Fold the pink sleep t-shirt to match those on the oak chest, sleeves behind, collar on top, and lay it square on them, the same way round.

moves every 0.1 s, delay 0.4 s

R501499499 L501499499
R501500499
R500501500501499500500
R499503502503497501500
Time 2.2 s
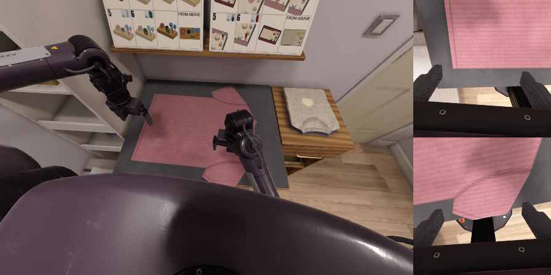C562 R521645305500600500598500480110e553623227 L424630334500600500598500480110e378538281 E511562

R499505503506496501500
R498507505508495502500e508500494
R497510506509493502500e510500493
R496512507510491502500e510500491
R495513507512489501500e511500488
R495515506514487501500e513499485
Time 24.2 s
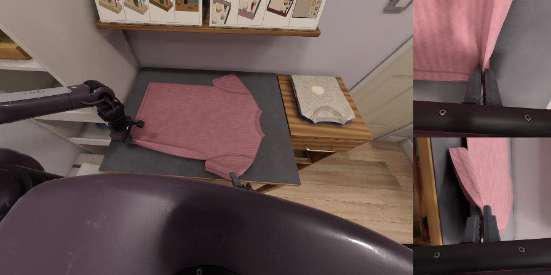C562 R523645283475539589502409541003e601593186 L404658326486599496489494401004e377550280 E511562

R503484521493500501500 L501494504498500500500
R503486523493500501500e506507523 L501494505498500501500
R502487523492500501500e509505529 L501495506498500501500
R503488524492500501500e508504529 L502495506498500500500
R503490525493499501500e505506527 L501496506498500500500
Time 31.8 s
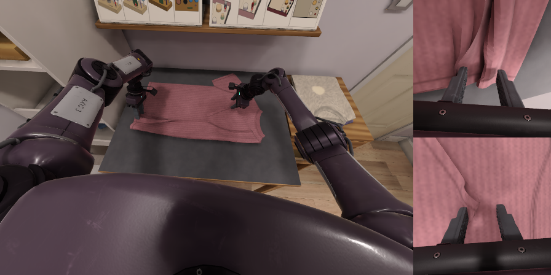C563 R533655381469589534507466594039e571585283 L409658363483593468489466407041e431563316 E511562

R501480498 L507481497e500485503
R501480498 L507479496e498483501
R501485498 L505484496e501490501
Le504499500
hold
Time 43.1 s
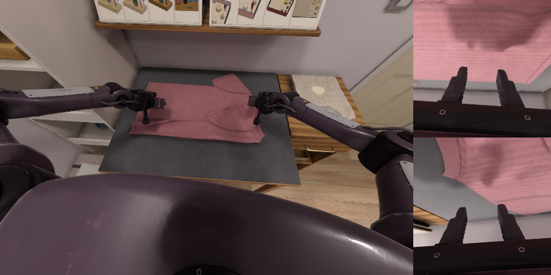C563 R564650379514571569402500520042e601575272 L437649377512577563402499520041e381556286 E511562

Le500514495
Le500513495
Le501513496
Le501516494
Le501515494
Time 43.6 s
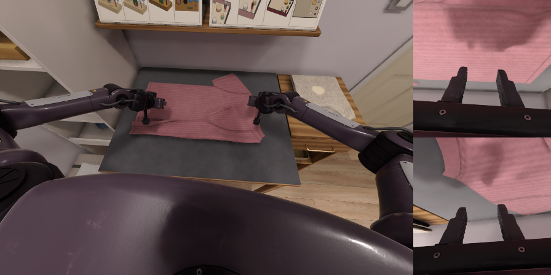C563 R564650379514571569402500520042e601575272 L437649376512577563402499520041e380563282 E511562

Le502516494
Le503518493
Le503519492
L501499499e504519493
Le505521492
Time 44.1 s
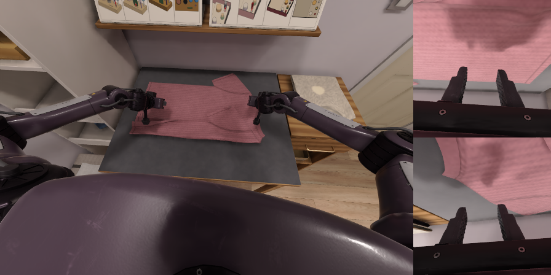C563 R564650379514571569402500520042e601575272 L437649376512577563402499520041e380569279 E511562

Le507522491
Le508524490
Le510526490
Le513528489
Le515528488
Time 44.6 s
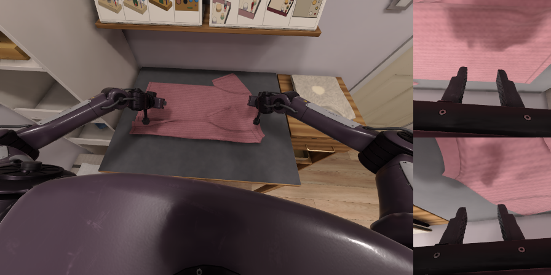C563 R564650379514571569402500520042e601575272 L437649377512577563402499520041e382580273 E511562

Le518529489
Le521529489
Le524529489
Le527529490
Le529528491
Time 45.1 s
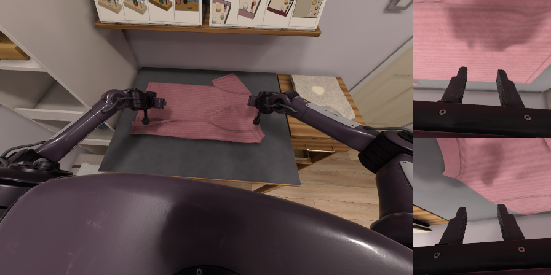C563 R565650379514571569402500520042e601575272 L437649377512577563402499520041e386591267 E511562

Le525521493
hold
L500499499
hold
hold
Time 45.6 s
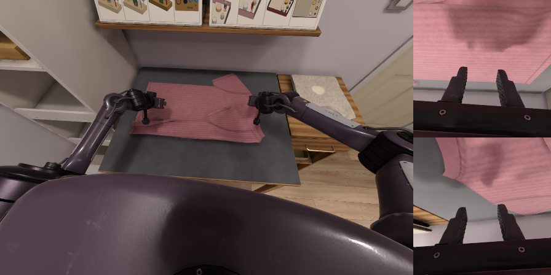C563 R564650379514571569402500520042e601575272 L437649377512577563402499520041e399607260 E511562

hold
B503501501
B510503503
B519507506
B528511509
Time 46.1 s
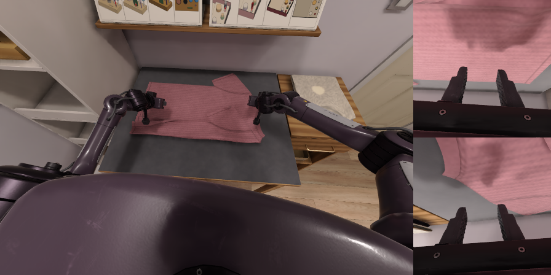C563 R564650379514571569402500520042e601575272 L437649377512577563402499520041e402609260 E511562

B535513511
B541515513
B544517514
B545517514
B544516514
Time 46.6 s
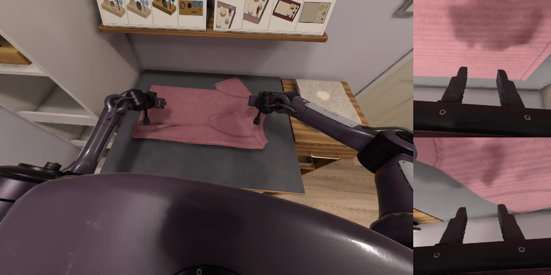C562 R565650380514571569402500520042e601575273 L437649377512577563402499520041e402609261 E511562

B541515513
B536514511
B529511509
B521508507
B512505504
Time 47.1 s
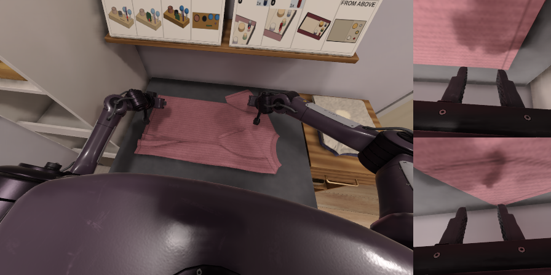C563 R564650379514571569402500520042e601575271 L437649376512577563402499520041e402609259 E511562

hold
hold
hold
hold
hold
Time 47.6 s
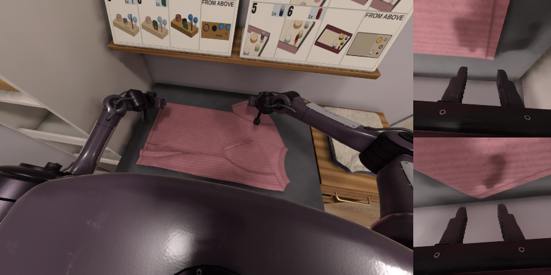C563 R565650378514571569402500520042e602575270 L437649376512577563402499520041e402609258 E511562

hold
hold
hold
hold
hold
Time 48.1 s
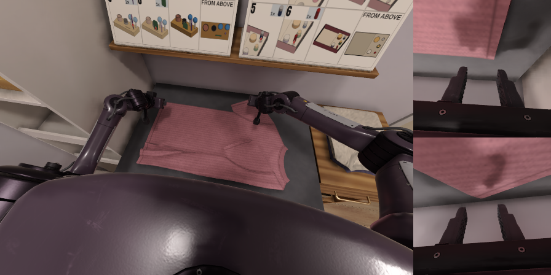C563 R564650379514571569402500520042e601575272 L437649377512577563402499520041e402609259 E511562

R501502503 L501502502
R502505507 L503506506
R502508511 L504509510
R502510513 L504510512
R503511514 L505511512
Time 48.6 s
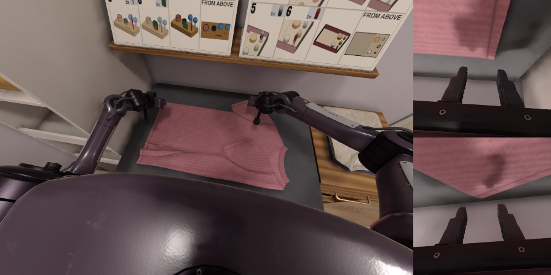C563 R565650380514571569402500520042e601575273 L437649377512577563402499520041e402609260 E511562

R503511514 L505511512
R503511514 L504511512500501499500
R503510514 L504511512
R503507511 L504508510
R502505507 L503506507
